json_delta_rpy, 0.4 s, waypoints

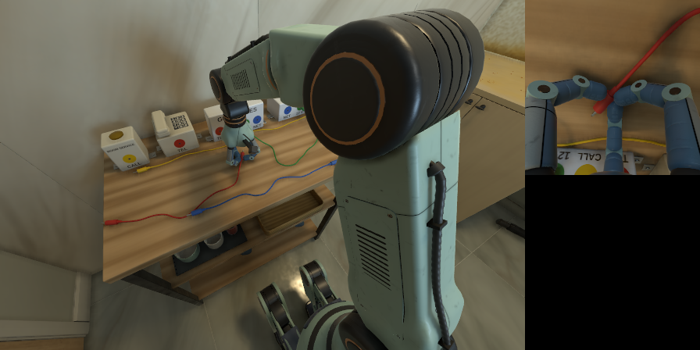R 511 50 1, -1 0 -100, 39 92 0, 7, tips 0 -15 132, 7 7 129, -7 7 130. Base. Camera 91 177 460, 56 -28 -78, -44 -90 0

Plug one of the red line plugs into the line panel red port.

{"arm": {"position": {"x": 4.5, "y": 2.3, "z": 47.6}, "rotation": {"roll": -1.4, "pitch": -2.7, "yaw": 4.0}, "grip": 0.00, "thumb": {"thumb_x": 0.0, "thumb_y": 7.8, "thumb_z": -4.1}, "index": {"index_x": -4.1, "index_y": -4.3, "index_z": -3.0}, "middle": {"middle_x": 4.5, "middle_y": -6.3, "middle_z": -4.1}}, "base": {"forward": 0.1, "left": -0.1, "turn_left": 0.0}}
